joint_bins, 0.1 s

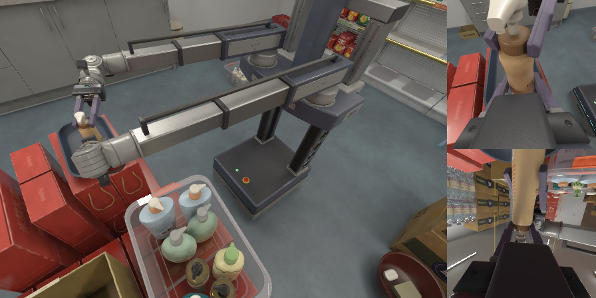R joints 8 161 168 80 -73 93, 874 -62 1034, 43 89 -17, -90 43 0, 31. L joints -3 224 214 55 -91 -91, 874 -68 939, -5 -82 -57, -100 7 0, 49. Torso joints 586. Camera 833 512 1473, -42 -49 -77, -81 59 7

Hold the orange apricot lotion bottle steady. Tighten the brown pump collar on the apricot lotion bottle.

128 127 127 128 130 129 1 128 128 128 128 129 128 125 128
